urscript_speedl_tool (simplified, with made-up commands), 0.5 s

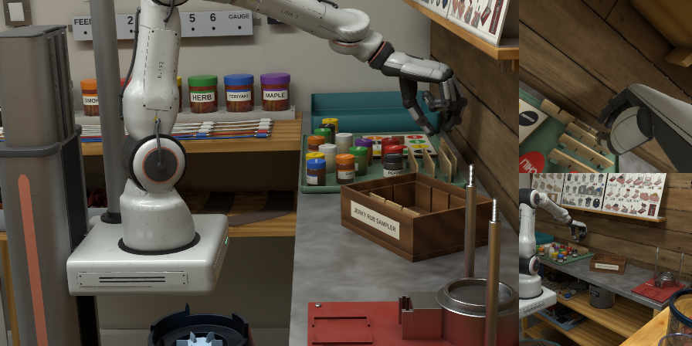R 380 395 1775, 26 97 -3, 96 -26 -7, 17, tips 22 47 177, 34 85 178, 9 86 178, -14 57 94, -30 56 85. Base. Camera 509, -1 26 96, 100 4 0

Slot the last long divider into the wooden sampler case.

speedl(in_tool([0.166, 0.039, 0.036, -0.30, -0.01, -0.06]), a=5)
rq_move(224)
set_thumb([0.000, 0.000, 0.000])
set_index([0.000, 0.000, 0.000])
set_middle([0.000, 0.000, 0.000])
set_ring([0.000, 0.000, 0.000])
set_little([0.000, 0.000, 0.000])
set_base([0.000, 0.000, 0.000])
